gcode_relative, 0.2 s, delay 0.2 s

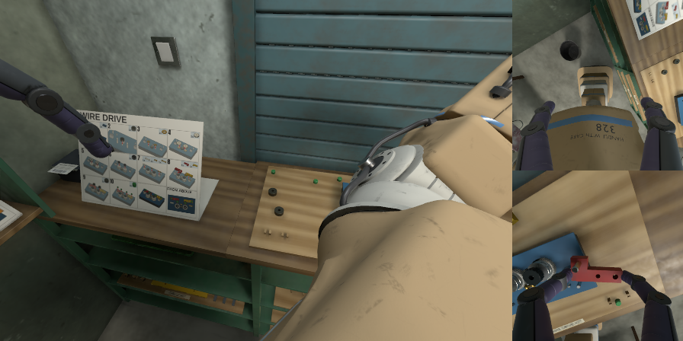R -136 -688 102, -1 -1 -100, -100 6 1, 70, tips 0 -45 146, 0 42 147. L 280 -45 437, 0 0 -100, 0 -100 0, 126, tips 0 75 146, 0 -74 147. Base. Head -54 40. Camera 66 -73 543, 45 -62 -65, -81 -58 0

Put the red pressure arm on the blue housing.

T1 G91 G1 X20.5 Y16.3 Z-3.1 A-0.1 B0.1 C6.2 S55.3
T2 G91 G1 X0.5 Y0.3 Z-0.1
